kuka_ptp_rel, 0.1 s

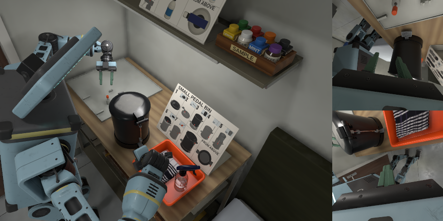R joints 115 84 -94 129 124 -67 31, 326 -251 255, -5 63 -77, 13 -76 -63, 0. L joints 108 74 -100 95 -42 88 81, 382 345 202, -33 -67 -66, 91 -42 -3, 48. Torso joints 475. Base. Camera 123 -787 1137, 36 60 -72, 88 -47 5

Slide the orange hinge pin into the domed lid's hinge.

R: PTP_REL {A1 -0.05, A2 -0.02, A3 -0.05, A4 -0.03, A5 -0.02, A6 0.03, A7 -0.03}
L: PTP_REL {A1 -2.81, A2 -1.92, A3 -0.43, A4 -4.75, A5 0.65, A6 1.43, A7 -5.11}
